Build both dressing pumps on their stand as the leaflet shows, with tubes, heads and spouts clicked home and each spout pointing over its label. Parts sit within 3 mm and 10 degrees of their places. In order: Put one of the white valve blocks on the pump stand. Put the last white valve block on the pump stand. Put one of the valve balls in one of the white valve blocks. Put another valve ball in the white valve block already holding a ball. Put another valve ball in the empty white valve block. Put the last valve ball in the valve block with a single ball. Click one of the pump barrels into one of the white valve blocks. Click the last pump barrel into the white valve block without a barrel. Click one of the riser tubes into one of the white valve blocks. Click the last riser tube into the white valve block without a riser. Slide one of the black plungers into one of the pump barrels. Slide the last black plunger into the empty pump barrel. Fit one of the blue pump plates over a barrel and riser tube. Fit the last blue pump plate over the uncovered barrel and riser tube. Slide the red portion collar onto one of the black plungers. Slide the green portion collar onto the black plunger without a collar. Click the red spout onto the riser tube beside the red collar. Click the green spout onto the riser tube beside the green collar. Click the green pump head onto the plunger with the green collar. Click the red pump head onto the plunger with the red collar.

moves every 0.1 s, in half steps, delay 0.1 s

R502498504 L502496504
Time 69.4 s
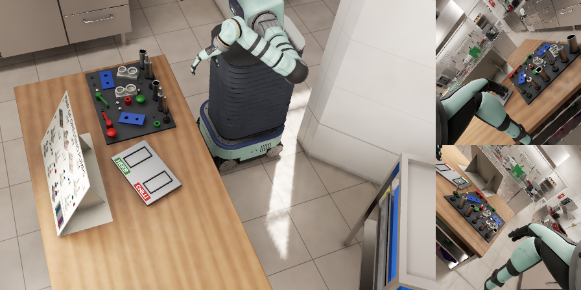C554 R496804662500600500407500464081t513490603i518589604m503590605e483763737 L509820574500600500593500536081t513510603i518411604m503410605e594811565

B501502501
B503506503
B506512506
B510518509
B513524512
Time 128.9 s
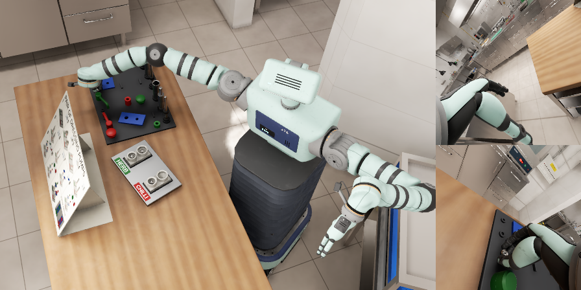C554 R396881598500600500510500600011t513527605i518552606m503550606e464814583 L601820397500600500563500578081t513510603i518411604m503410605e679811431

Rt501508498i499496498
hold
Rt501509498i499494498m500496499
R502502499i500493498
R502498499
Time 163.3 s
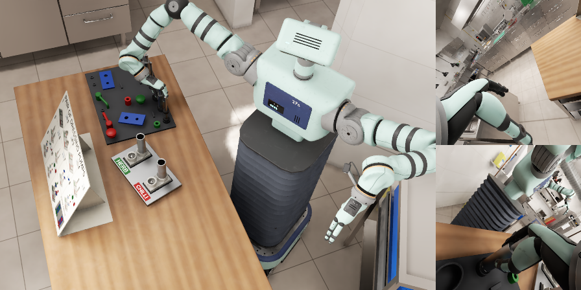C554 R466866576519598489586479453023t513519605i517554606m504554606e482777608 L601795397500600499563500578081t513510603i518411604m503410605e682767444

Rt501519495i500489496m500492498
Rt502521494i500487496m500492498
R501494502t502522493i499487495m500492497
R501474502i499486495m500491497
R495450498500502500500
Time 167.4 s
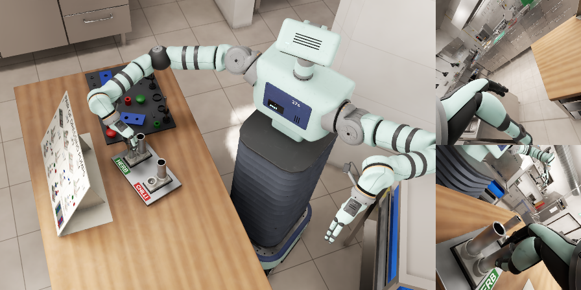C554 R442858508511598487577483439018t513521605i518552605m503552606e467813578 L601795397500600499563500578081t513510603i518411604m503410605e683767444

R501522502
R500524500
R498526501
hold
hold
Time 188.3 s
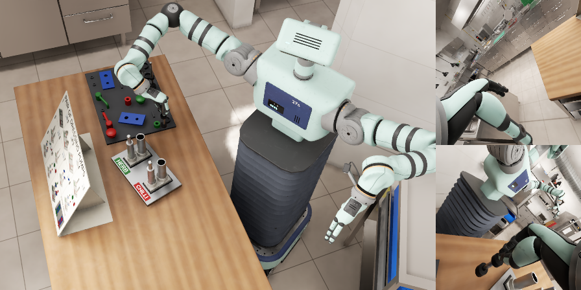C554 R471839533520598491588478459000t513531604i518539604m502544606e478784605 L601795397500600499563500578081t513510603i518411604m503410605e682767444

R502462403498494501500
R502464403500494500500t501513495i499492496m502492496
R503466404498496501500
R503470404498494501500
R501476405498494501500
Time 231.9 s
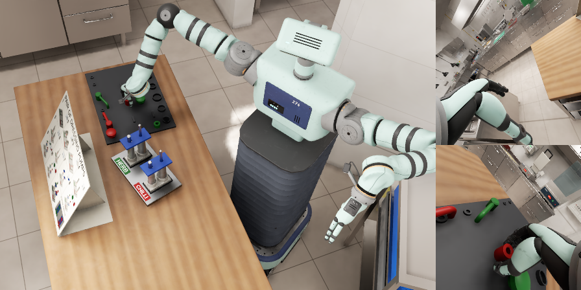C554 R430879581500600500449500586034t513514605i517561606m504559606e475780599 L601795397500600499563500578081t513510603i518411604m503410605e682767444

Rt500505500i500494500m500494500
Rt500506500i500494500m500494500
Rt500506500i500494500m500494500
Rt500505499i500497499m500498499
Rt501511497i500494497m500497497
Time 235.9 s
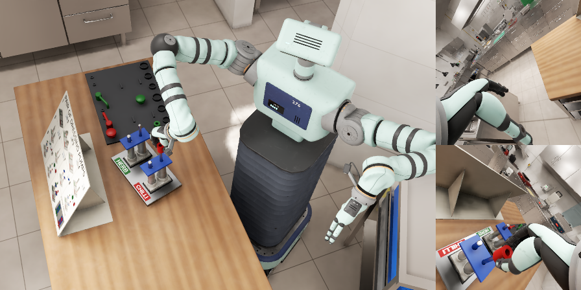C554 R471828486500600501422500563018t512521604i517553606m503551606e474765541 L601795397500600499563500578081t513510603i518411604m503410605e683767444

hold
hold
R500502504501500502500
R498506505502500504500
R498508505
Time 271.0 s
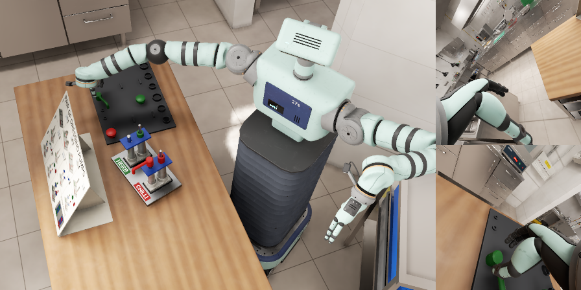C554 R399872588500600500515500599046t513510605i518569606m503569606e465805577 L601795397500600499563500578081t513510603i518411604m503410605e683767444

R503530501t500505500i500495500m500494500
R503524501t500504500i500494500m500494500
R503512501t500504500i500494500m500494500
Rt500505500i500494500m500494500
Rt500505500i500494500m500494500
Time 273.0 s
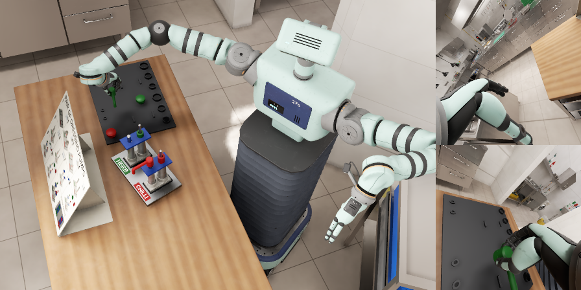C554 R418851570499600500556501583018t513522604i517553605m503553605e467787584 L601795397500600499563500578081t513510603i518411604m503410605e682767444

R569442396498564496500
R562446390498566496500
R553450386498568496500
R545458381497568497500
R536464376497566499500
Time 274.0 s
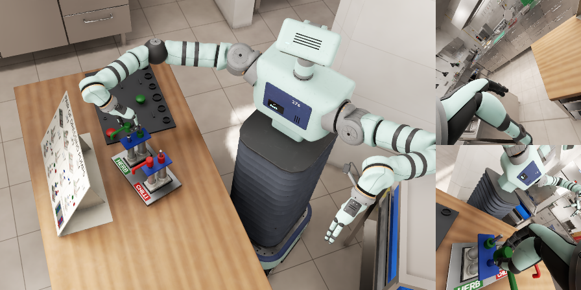C554 R441833510500600499598500481018t513522604i517553605m503553605e464795568 L601795397500600499563500578081t513510603i518411604m503410605e683767444

hold
hold
R503498501
hold
hold
R503502501499502498500
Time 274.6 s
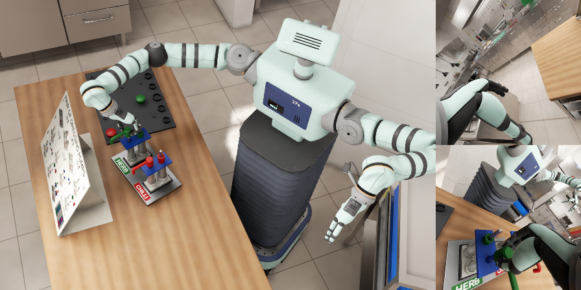C554 R441836508499600498597500477018t512522604i517553605m503553605e464798566 L601795397500600499563500578081t513510603i518411604m503410605e683767444

R503508501501504497500
R503508501
R503508501
R503512503
R503516503
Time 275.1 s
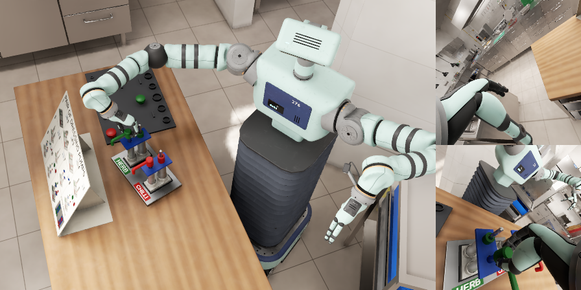C554 R442838508501600499597499476018t512522604i517553605m503553605e464799566 L601795397500600499563500578081t513510603i518411604m503410605e683767444

R503510501
hold
Rt502521494i500487496
hold
Rt502516496i500490497m500494498
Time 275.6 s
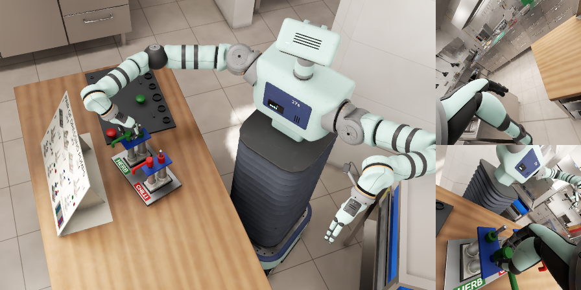C554 R442841508501600499597499476018t512522604i517553605m503553605e464800567 L601795397500600499563500578081t513510603i518411604m503410605e683767444

R501498502t500505499i500497499m500498499
Rt500499500i499501500m500501500
Ri499501500
Rt500498500i499502500m500502500
Ri500502500m500502500
R503496501t500495500i500506500m500508500
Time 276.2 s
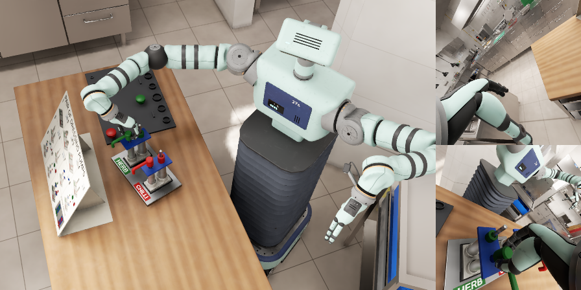C554 R442841508501600499597499476023t512520605i517555606m503554606e464800566 L601795397500600499563500578081t513510603i518411604m503410605e683767444

R503478501t500492500i500510500m500511500
R503462503t500493500i501508500
R505462502t500497500
R508474499
R522486495i500501500
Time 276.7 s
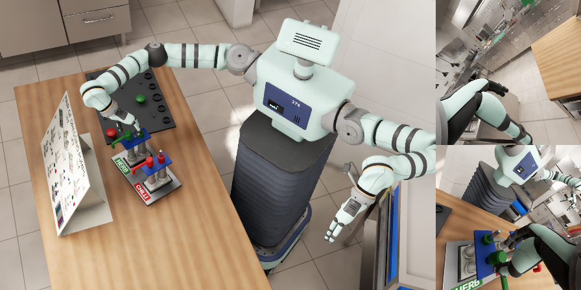C554 R442835508501600499597499476040t512512605i518565606m503566606e464798567 L601795397500600499563500578081t513510603i518411604m503410605e683767444

R531494490
R525500493
R516502497
hold
hold
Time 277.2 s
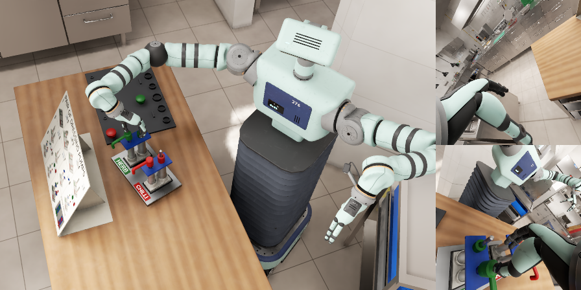C554 R447834506500600499597499476041t512513605i518565606m503566606e464799568 L601795397500600499563500578081t513510603i518411604m503410605e683767444

hold
R503502503
R503506503
R504506505
R504508505
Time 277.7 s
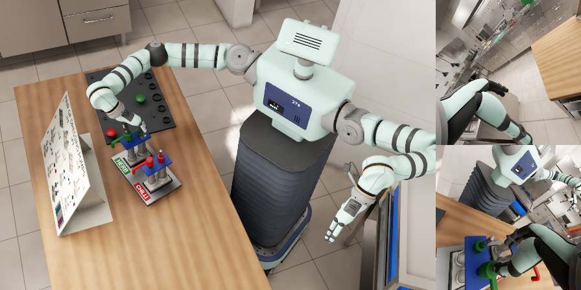C554 R448835506501600499597499476040t513513605i518565606m503566606e464799569 L601795397500600499563500578081t513510603i518411604m503410605e683767444

R502514504
R501522502
R498526501t501501500
R496530502
R495530502t501504501
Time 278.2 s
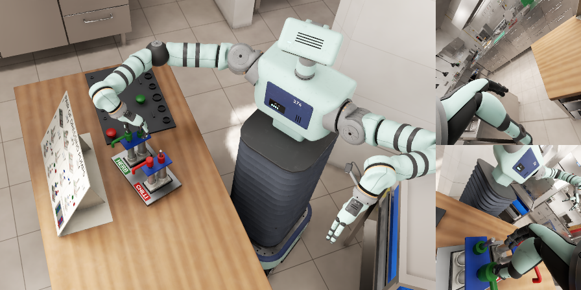C554 R449836506498600498597501476043t512510604i518565606m503566606e464800569 L602795397500600499563501578081t513510603i518411604m503410605e682767444

R495530502t501505501
R492502501499500498500i500501500
hold
Rt502503500
hold
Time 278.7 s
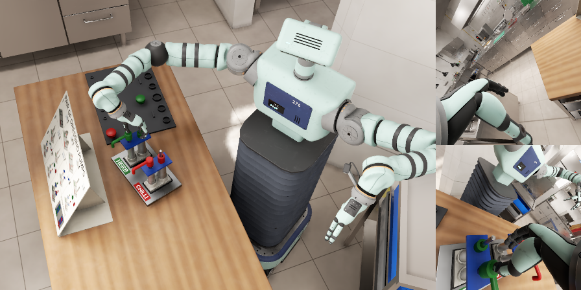C554 R448836506497600499597503475040t513514605i518566606m503566606e464799570 L601795397500600499563500578081t513510603i518411604m503410605e682767444

Rt500499500
R503502501
R501500502t500499500
hold
R502502504499500494500
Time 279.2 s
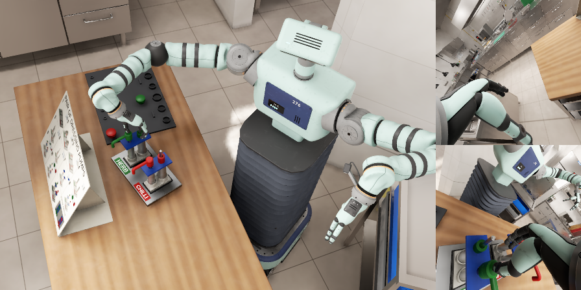C554 R448836506498600499597502475040t513513604i518566606m503566606e464799570 L601795397500600499563500578081t513510603i518411604m503410605e683767444

R502502504500500491500
R498494501
R493486499
R484484503 L501498502
R477488508
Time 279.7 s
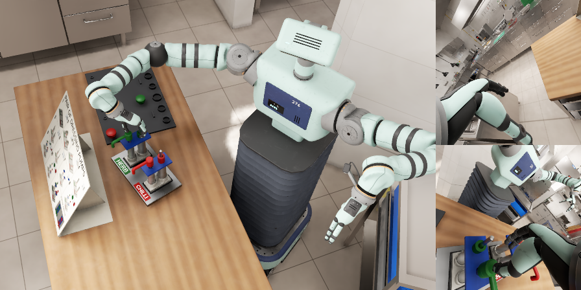C554 R447834506502600499597498475041t513513604i518566606m503566606e464799568 L601795397500600499563500578081t513510603i518411604m503410605e683767444

R474492510
R476502511
R488522508
R502536504
R503530503
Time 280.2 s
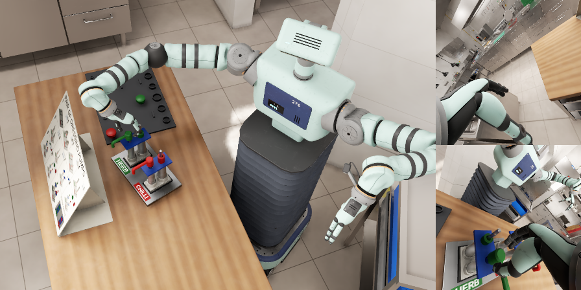C554 R441837508502600499597498475041t513513604i518566606m503566606e464797565 L601795397500600499563500578081t513510603i518411604m503410605e683767444

R503514503
hold
R503498501
hold
hold
Rt500503500i500496500m500496500
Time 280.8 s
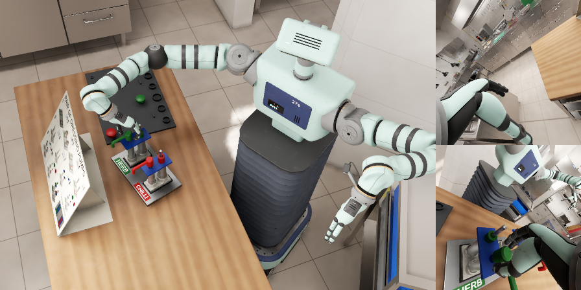C554 R442840508502600499597498475041t513513604i518566606m503566606e464800566 L601795397500600499563500578081t513510603i518411604m503410605e683767444

Rt500505500i500495500m500494500
Ri500494500
Rt500504500i500494500m500494500
Rt500504500i500494500m500494500
Rt500504500i500494500m500494500
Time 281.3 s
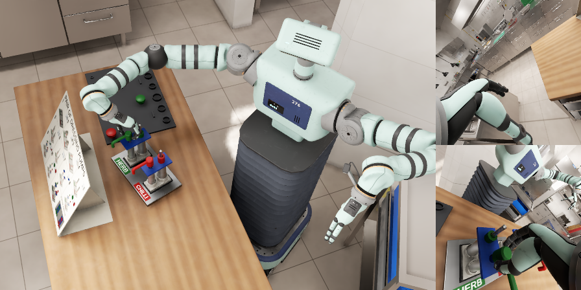C554 R442840508502600499597498475029t513517604i518559606m503559606e464800566 L601795397500600499563500578081t513510603i518411604m503410605e683767444

Rt500504500i500494500m500494500
Rt500504500i500494500m500494500
Rt500499500i500499500m500494500
Rt500506499i500495499m500498499
Rt501515496i500490496m501496497
Rt502523493i499486495m501494496
Ri499486495
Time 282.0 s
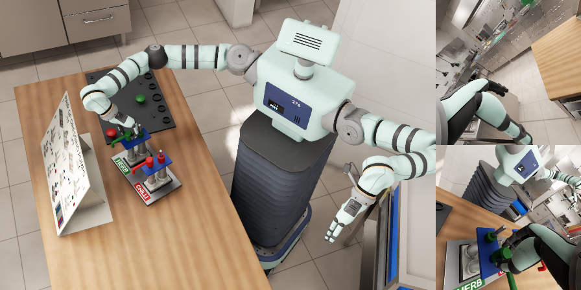C554 R442840508502600499597498475019t513521604i518553606m503552606e464800566 L601795397500600499563500578081t513510603i518411604m503410605e683767444

R501494502t502522493i499485495m500492497
R501492502
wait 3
R503496503t501516496i499489497m501494498
R503498503t500505499i500497499m500498499
R503498501t500499500i500501500m500501500
Rt500499500i500502500m500501500
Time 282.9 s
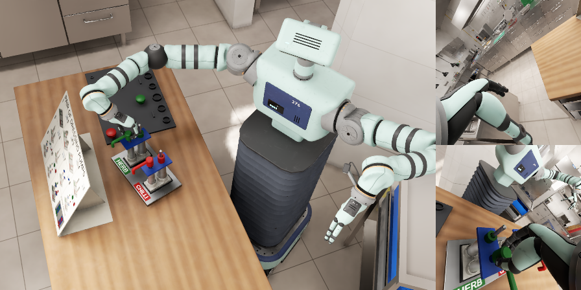C554 R442840508502600499597498475019t513521605i519553606m503552606e464800566 L601795397500600499563500578081t513510603i518411604m503410605e683767444

Rt500498500i500502500m500502500
R502494504t500498500i500502500m500503500
R501470506t500494499i500507499m500509499
R502444514500502500500t500490499i500512499m500512499
R504440547500510500500t500486500i499515500m500516500
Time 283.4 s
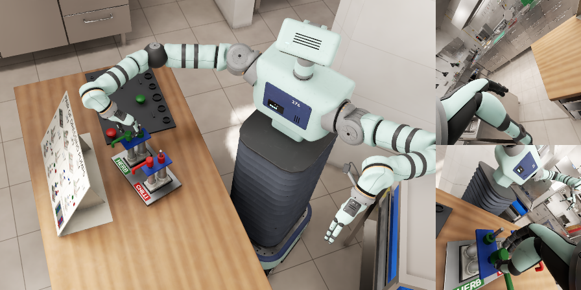C554 R441836509502600499597498475030t513516604i519559606m503559605e464798566 L601795397500600499563500578081t513510603i518411604m503410605e683767444

R504450582500518500500t500486500i499515500m500515500
R505482603500522500500t500492500
R504512610500524500500
R503532608500524500500
R503542604502524499500
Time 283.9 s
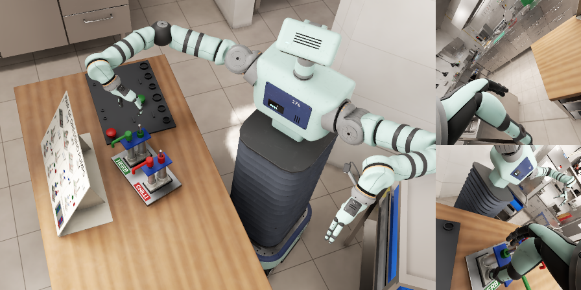C554 R442830529501600498592499460060t513503604i518576605m503576605e468792589 L601795397500600499563500578081t513510603i518411604m503410605e683767444

R505548599502522499500
R506552596502522499500
R506556594502522499500
R506558594502520499500
R505562592500520500500
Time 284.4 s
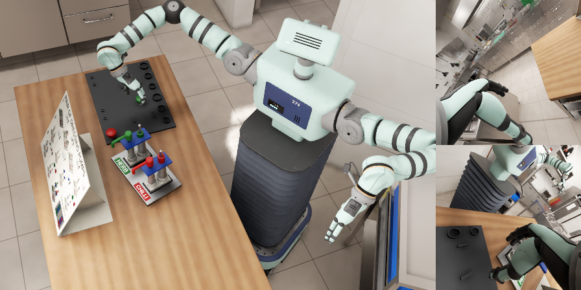C554 R443845556501600499581499441061t513503604i518576605m503576605e479780606 L601795397500600499563500578081t513510603i518411604m503410605e682767444

R504566591501520502500
R504568586503520501500
R503568580502518499500
R503562556500512500500
R503550531501506502500
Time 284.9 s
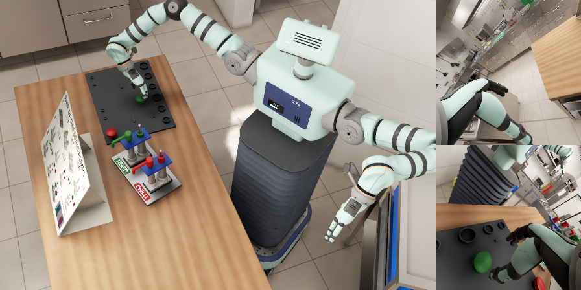C554 R443866582501600499567499426061t513503604i518576605m503576605e482778608 L601795397500600499563500578081t513510603i518411604m503410605e682767444

R502526514
R502506504
hold
R504496498
hold
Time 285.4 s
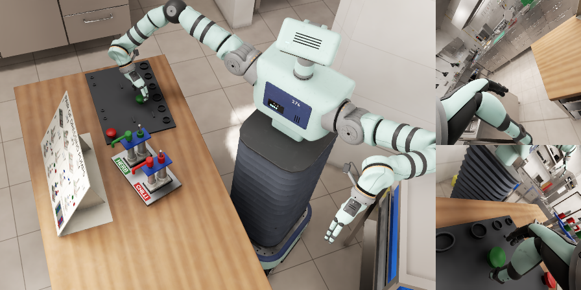C554 R443871585500600500566500425061t513503604i518576605m503576605e481783609 L601795397500600499563500578081t513510603i518411604m503410605e682767444

hold
R503506501t500505500i500497500m500497500
R504514500t500507500i500495500m500495500
R504516500
R503516501t500506500i500495500m500495500
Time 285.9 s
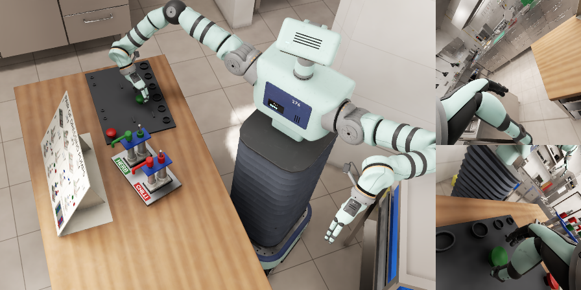C554 R444874584501600500566500425053t513507604i518573605m503573605e481784609 L601795397500600499563500578081t513510603i518411604m503410605e682767444

R503514501t500505500i500495500m500495500
R502508499t500505500i500495500m500495500
R502502499i500495500m500495500
R503498501t499504500i500495500m500495500
Ri500495500m500495500
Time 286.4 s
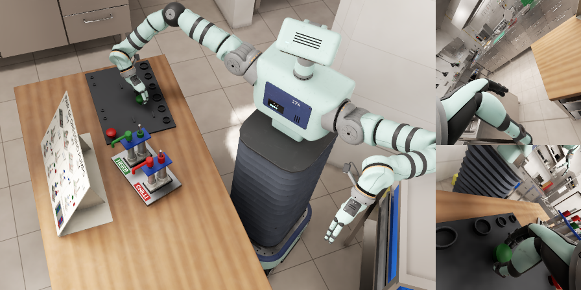C554 R444877584500600500566500425040t513514604i518566605m503566605e480787610 L601795397500600499563500578081t513510603i518411604m503410605e682767444

Rt500504500i500495500m500495500
Rt500499500i500499500m500499500
Rt501510499i500494499m500497499
Rt502520495i500488497m500494498
R502494499t502528492i499483495m501492497
R502474495500502500500m501492497
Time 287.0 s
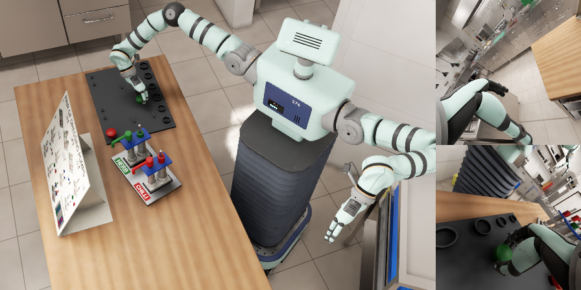C554 R444877584500600500566500425033t513516604i518561605m503563605e480787610 L601795397500600499563500578081t513510603i518411604m503410605e682767444

R504450485t502527492i499482495m501490497
R507436462500502500500
R509428439500504500500
R511426427500506500500
R513428422498506501500
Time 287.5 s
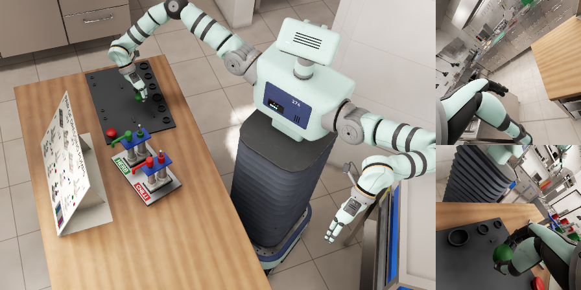C554 R445863574500600501564500423032t513517604i518561605m504562605e482777608 L601795397500600499563500578081t513510603i518411604m503410605e682767444

R511432418498506501500
R511434418500506500500
R511436418500506500500
R511436418498506501500
R512438415498506501500
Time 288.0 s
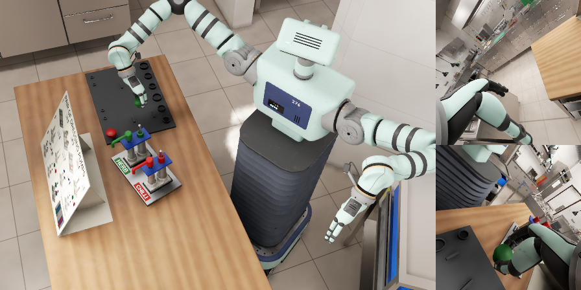C554 R447847554499600501560501420032t513517604i518561605m504562605e484770607 L601795397500600499563500578081t513510603i518411604m503410605e682767444

R512440415498506501500
R511440414498508501500
R511442414497508499500
R509446414499506498500
R508454417500506500500
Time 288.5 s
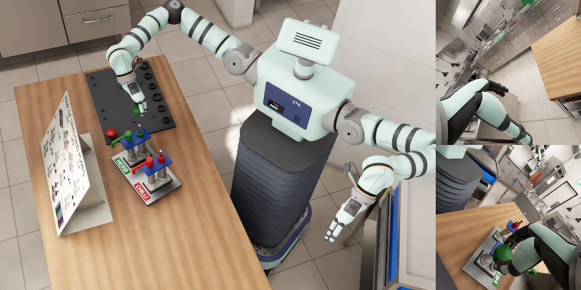C554 R450829527499600501554501416032t513517604i518561605m504562605e479780605 L601795397500600499563500578081t513510603i518411604m503410605e682767444

R508476435498506501500
R508498459498504501500
R507504481
hold
R502498504
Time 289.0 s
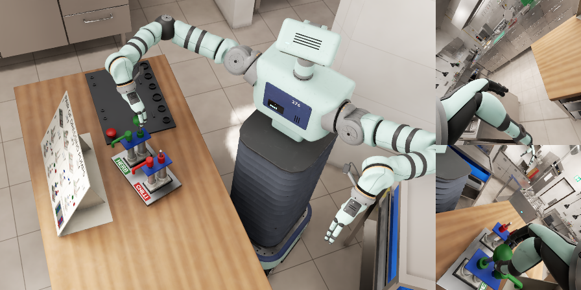C554 R451826514499600501552501414032t513517604i518561605m504562605e471791596 L601795397500600499563500578081t513510603i518411604m503410605e682767444

hold
hold
hold
R503502501
R503508503502500499500
R503508503
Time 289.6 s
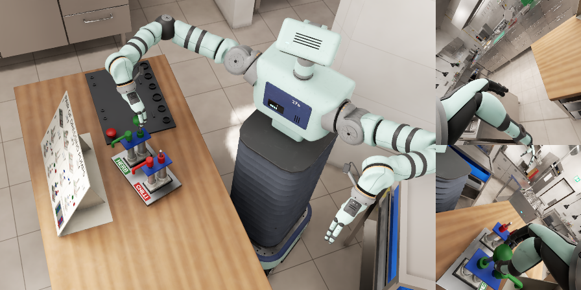C554 R451826515499600501552501414032t513517604i518561605m504562605e471791596 L601795397500600499563500578081t513510603i518411604m503410605e683767444

R503508503
R501512502
R501512502
R501508502
R501506502
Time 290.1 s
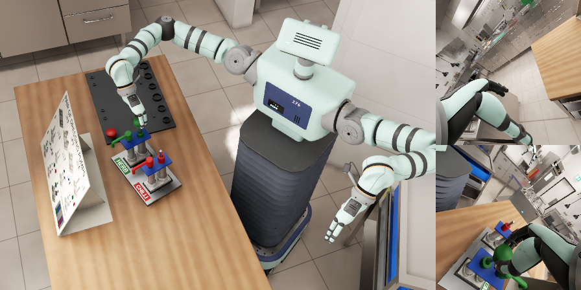C554 R452830515499600501552501414032t513517604i518561605m504562605e471792596 L601795397500600499563500578081t513510603i518411604m503410605e682767444

hold
hold
R497504503501500497500t504538484i499475491m500486496
R495506504501500493500t505543479i499472489m500484495
R497508503t506544478i500470488m500483495
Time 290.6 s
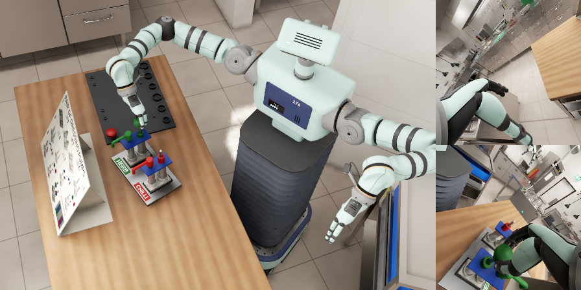C554 R452830515500600502552501414032t513517604i517561605m503562605e471793596 L601795397500600499563500578081t513510603i518411604m503410605e682767444

R497510503502500495500
R499512503
R499514503503500497500
R497518503505500496500
R496524502504500494500
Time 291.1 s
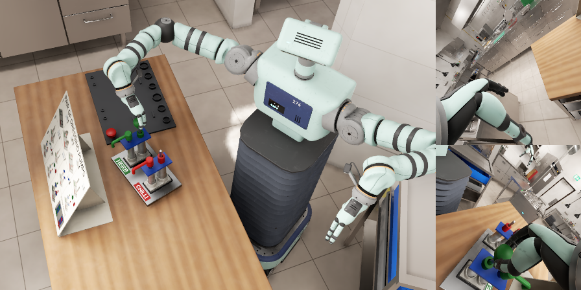C554 R452830515504600503552500414031t515518604i514561605m501561605e471794595 L601795397500600499563500578081t513510603i518411604m503410605e682767444

R496528502504500494500
R497526503504500494500
R497528503
R497530503503500497500
hold
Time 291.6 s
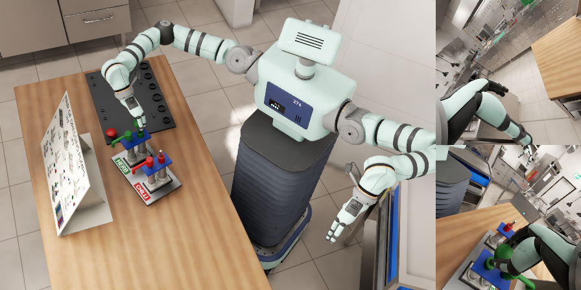C554 R452832515508600505552500415030t516518604i514561605m501560604e470795593 L602795397500600499563501578081t513510603i518411604m503410605e682767444

R494502501500500500500
hold
hold
R500504504
hold
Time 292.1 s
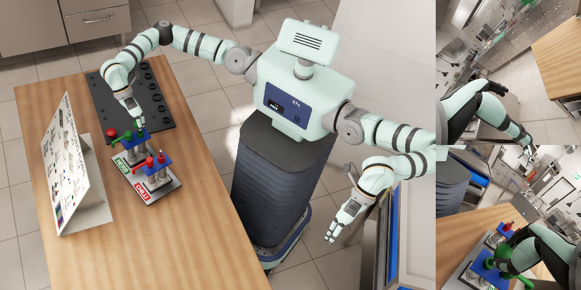C554 R451832515509600504552499415030t517518604i514561605m501560605e470795593 L601795397500600499563500578081t513510603i518411604m503410605e682767444

hold
R502500504497500508500
R503498507494502516500
R503498507494502511500
hold
